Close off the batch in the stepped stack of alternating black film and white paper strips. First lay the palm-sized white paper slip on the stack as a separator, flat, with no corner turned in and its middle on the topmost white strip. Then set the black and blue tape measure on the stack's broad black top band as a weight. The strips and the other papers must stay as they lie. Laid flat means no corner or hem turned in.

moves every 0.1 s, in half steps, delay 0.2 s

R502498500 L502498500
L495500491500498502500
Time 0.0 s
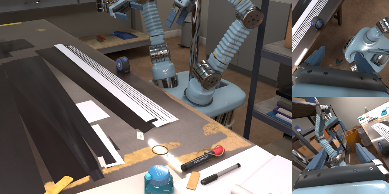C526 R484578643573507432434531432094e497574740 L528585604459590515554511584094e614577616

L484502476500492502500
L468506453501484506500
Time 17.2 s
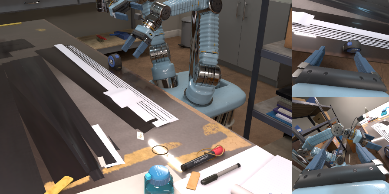C526 R484578643573507432434531432094e497574740 L477613593439571464449500586094e577574662

L445522525e476488474
L454534501
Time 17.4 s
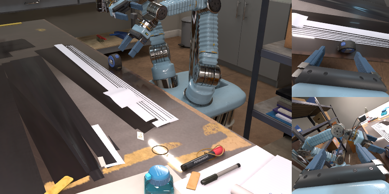C526 R484578644573507432434531432094e497574740 L471614598437571467454501589094e575574661

L457542486
L462540482e453494483
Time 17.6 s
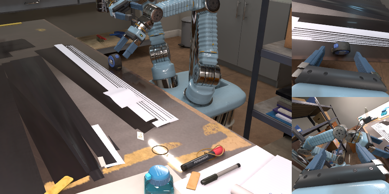C526 R484578643573507432434531432094e497574741 L466617599436570468456501590094e572573658

L468536483e457496486
L475528486e465500491
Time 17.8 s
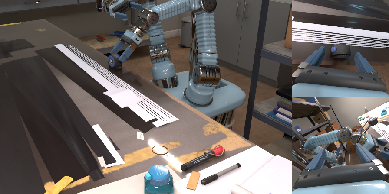C526 R484578643573507432434531432094e497574741 L461622597436570468456501590094e567572657

L487516491e478502496
Le490502499
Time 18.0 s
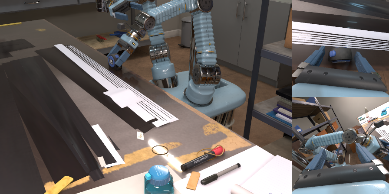C526 R484578644573507432434531432094e497574741 L458625595436570468456501590094e563572656

hold
L504498498500500500460
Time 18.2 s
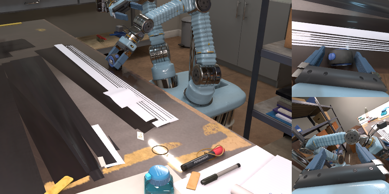C526 R484578644573507432434531432094e497574741 L458626595436570469456501590094e562572656

L502498498500500500460
L502498498500500500460
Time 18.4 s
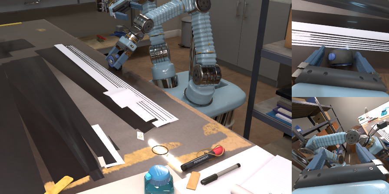C526 R484578644573507432434531432094e497574741 L458626595436570469456501590094e562572656

L502496500500500500460
L502496500500500500490
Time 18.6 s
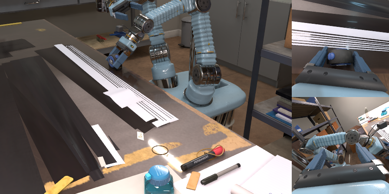C526 R484578644573507432434531432094e497574741 L458626595436570469456501590077e562572656

L502496500500500500490
L502496498500500500490
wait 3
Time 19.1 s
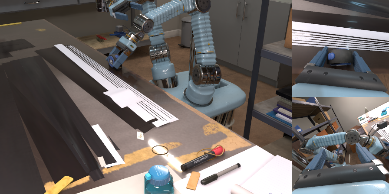C526 R484578644573507432434531432094e497574741 L458626595436571469456501590077e562572655

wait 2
L502480500
L498462498
L485438490
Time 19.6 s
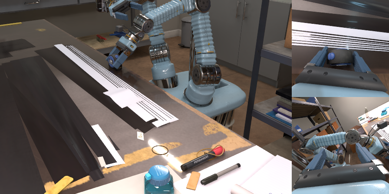C526 R484578644573507432434531432094e497574741 L458626595437571469456501590077e562572655

L468428479502498500500e449512505
L443442462502496502500e413520504
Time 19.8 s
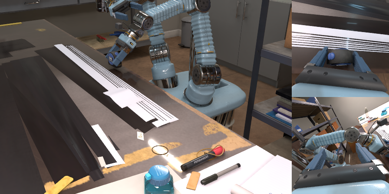C526 R484578644573507432434531432094e497574741 L456620594437571469456501590077e561573656

L422466452e397522484
L411488443500498502500e400518458
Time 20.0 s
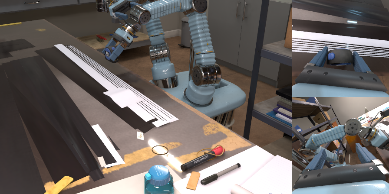C526 R484578644573507432434531432094e497574741 L451613591437571468455500589077e553575657

L411496443
L411498443500498502500
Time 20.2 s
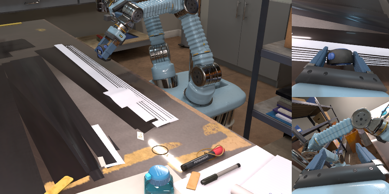C526 R484578644573507432434531432094e497574741 L444612587437571468454500589077e547576655

L415504445
L426526453500498502500
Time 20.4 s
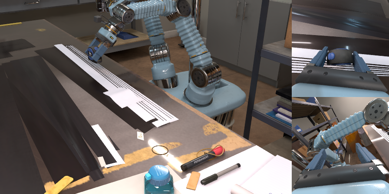C526 R484578643573507432434531432094e497574741 L433613580438571468454500589077e533579647

L447546465
L470548481
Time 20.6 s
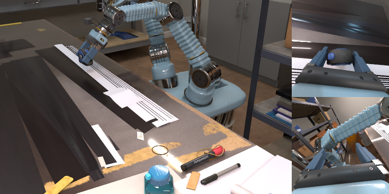C526 R484578643573507432434531432094e497574741 L425615574438571467453500588077e525583642

L489538491
L500518498
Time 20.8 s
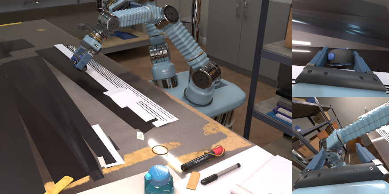C526 R484578643573507432434531432094e497574741 L421621572438571467453500588077e521585640

L504504500
hold
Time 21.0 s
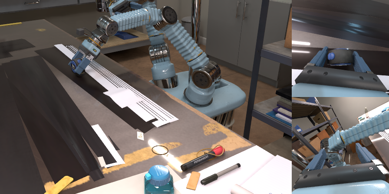C526 R484578644573507432434531432094e497574741 L420624572438571467453500588077e521585640

hold
hold
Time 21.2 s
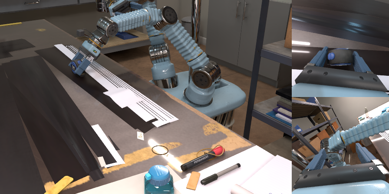C526 R484578644573507432434531432094e497574741 L420624572438571467453500588077e521585640

L502498500
L502502498
L502506498500498500500
L504506498
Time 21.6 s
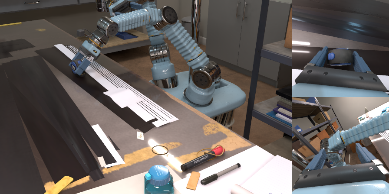C526 R484578644573507432434531432094e497574741 L420624572438571467453500588077e521585640

L504506500
L504506500
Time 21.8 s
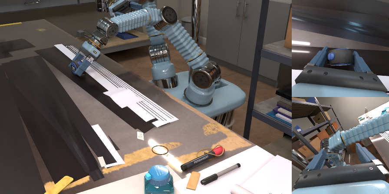C526 R484578644573507432434531432094e497574741 L420625572438571467452500588077e520585640

L502496500
hold
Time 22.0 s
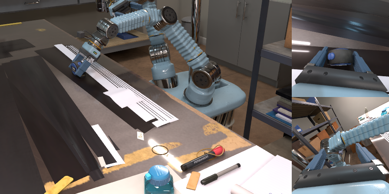C526 R484578644573507432434531432094e497574741 L420625572438571466452500588077e520585640

hold
hold
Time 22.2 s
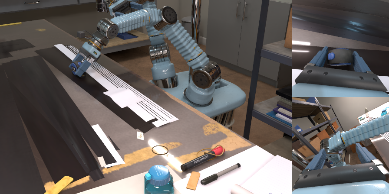C526 R484578644573507432434531432094e497574741 L420625572438571466452500588077e520586640

hold
hold
L502496498500502502517
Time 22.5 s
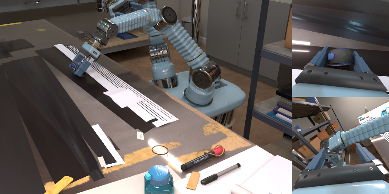C526 R484578644573507432434531432094e497574741 L420625572438571466452500588077e520586640

L504494500
L512486503
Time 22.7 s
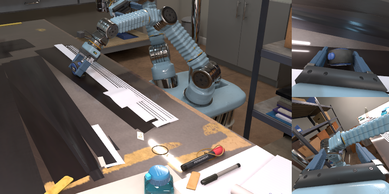C526 R484578644573507432434531432094e497574741 L420625572438571467453500588085e521585640

L519472510
L533454515
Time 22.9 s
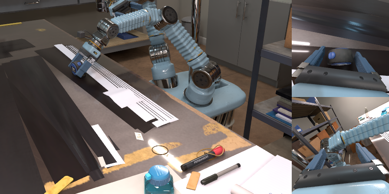C526 R484578644573507432434531432094e497574741 L421625572437570467453500588094e521585640

L542438522
L550424525
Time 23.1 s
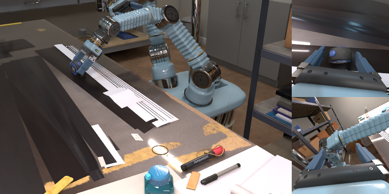C526 R484578644573507432434531432094e497574741 L424621573437570467453500588094e524583642

L550418525
L548420523
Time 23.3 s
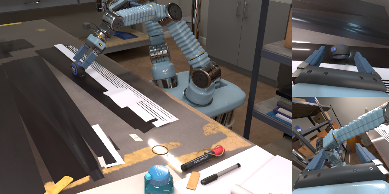C526 R484578644573507432434531432094e497574741 L427616575437570467453500588094e527582643

L542428520
L531444515
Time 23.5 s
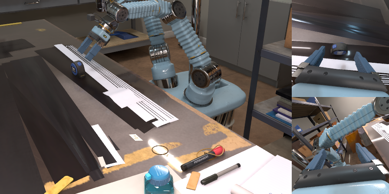C526 R484578644573507432434531432094e497574741 L433606578437570467453500588094e533578645

L521460510
L512480503
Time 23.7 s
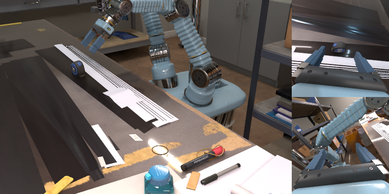C526 R484578644573507432434531432094e497574741 L436601580437570467453500588094e535578646

hold
hold
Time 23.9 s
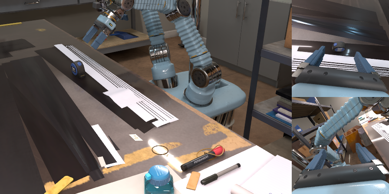C526 R484578644573507432434531432094e497574741 L438597581437570467453500588094e537577646

hold
L512498483498496500497
L522500462498494502500
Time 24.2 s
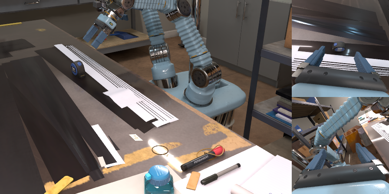C526 R484578644573507432434531432094e497574741 L438597581437570467453500588094e537577646

L535502433498490504493
L545502410498486504485
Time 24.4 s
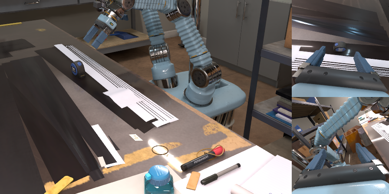C526 R484578644573507432434531432094e497574741 L439598578438570465451500587091e537576646

L552504399496484504500
L557506393496482504493
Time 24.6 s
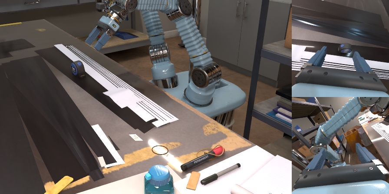C526 R484578644573507432434531432094e497574741 L443598569438569462447500585076e538575643

L557506391496482504500
L557506391496482504492
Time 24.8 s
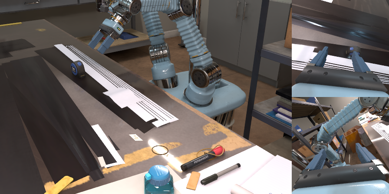C526 R484578644573507432434531432094e497574741 L449599558440567457442501582069e539574640

L557508391493482505500
L556510395493482505493
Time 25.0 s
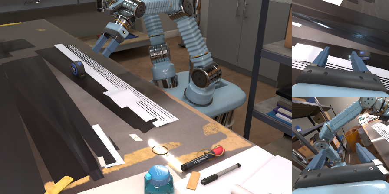C526 R484578644573507432434531432094e497574741 L454600547442566452437501578061e539574636

L557512393496482504500
L557514393496482504492
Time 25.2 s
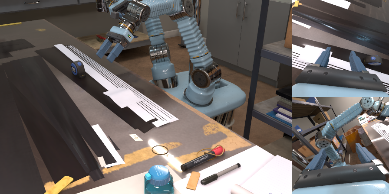C526 R484578643573507432434531432094e497574741 L458601539443564449434502575055e539573634

L554514395496482504500
L554516397495482506492
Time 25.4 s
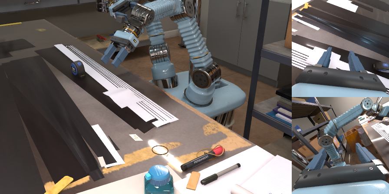C526 R484578643573507432434531432094e497574741 L465603525447563443428502570046e539573627

L556518397493484505500
L556520397493484505493
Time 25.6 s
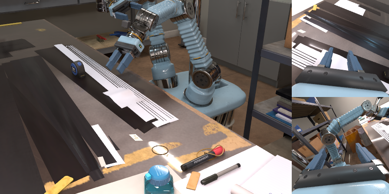C526 R484578643573507432434531432094e497574741 L471605515449561439424502565038e538574621

L556520397496482504500
L554522397496482504492
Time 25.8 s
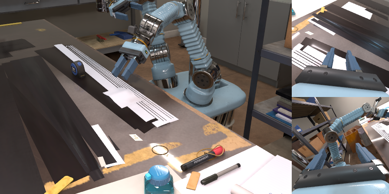C526 R484578643573507432434531432094e497574741 L476607504452559435421502561031e538574615

L554526399494482503500
L554528401493484505494
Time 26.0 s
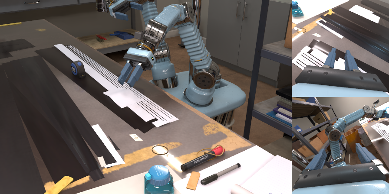C526 R484578643573507432434531432094e497574741 L482610494456558432417502555023e537576608

L552528405495484506500
L549526410496484504497
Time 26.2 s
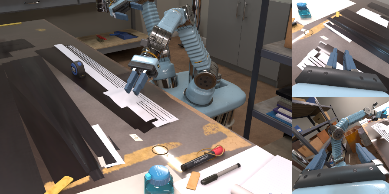C526 R484578643573507432434531432094e497574741 L487613483459556428414501550017e537578602

L537520429496488504500
L525512452498492502500
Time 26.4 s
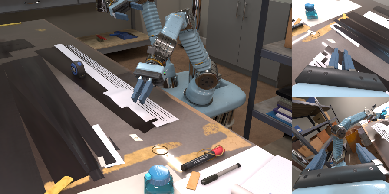C526 R484578643573507432434531432094e497574741 L492616474462554425411501545014e536580595

L512504479498496502500
hold
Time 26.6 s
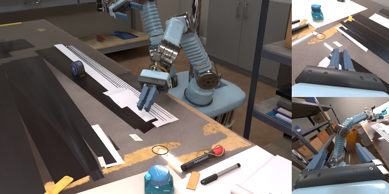C526 R484578643573507432434531432094e497574741 L495618468464553423410500543014e536582591

L500496502
hold
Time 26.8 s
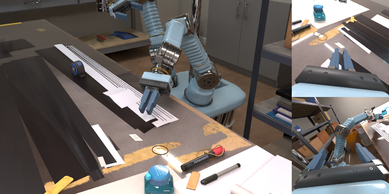C526 R484578643573507432434531432094e497574741 L496618467465553423409501542014e536583590

hold
hold
hold
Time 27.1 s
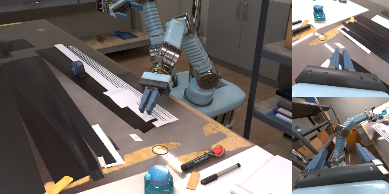C526 R484578643573507432434531432094e497574741 L496618467465553423409501542014e536583590

L500496504
hold
L500496502
hold
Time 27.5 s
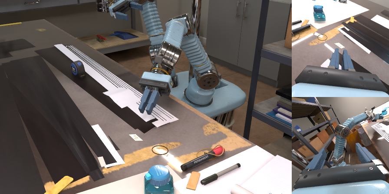C526 R484578643573507432434531432094e497574741 L495618468464553423409501542014e536583591

hold
hold
L495502485
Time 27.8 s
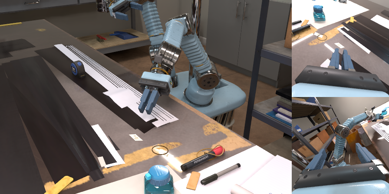C526 R484578643573507432434531432094e497574741 L495618468465553423409501542014e536583591

L487506469500502500500
L479514448
L476518439502504502500
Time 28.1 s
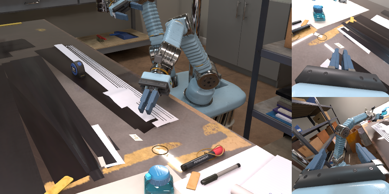C526 R485578643573507432434531432094e497574741 L495619466464553423409501542014e534585588

L474520437502504502500
L479518446500504502500
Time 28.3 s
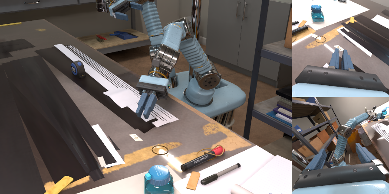C526 R484578643573507432434531432094e497574741 L492621460464553423410501543014e532591581

L485520464
L492522481
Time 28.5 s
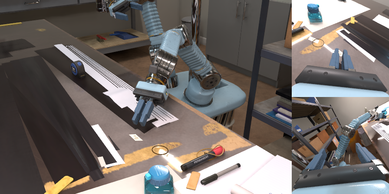C526 R484578643573507432434531432094e497574741 L490623454463554424410500544014e531597574

L497520494
L500514500500502500500
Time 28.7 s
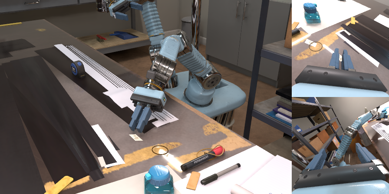C526 R484578643573507432434531432094e497574741 L488626450462553425411500545014e531599572

L502506504500506500500
L504502504500512500500
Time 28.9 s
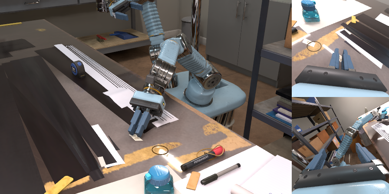C526 R485578643573507432434531432094e497574741 L488628450462553425411500545014e531600571

L504502504500522500500
L506502505500532498500
